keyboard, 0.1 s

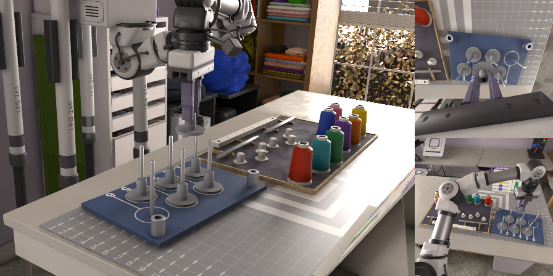R -22 253 893, 0 100 0, -36 0 -93, 19. Base. Camera 436, 1 32 95, 100 -4 0

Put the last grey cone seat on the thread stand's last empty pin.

> a13 r1 s21 x19
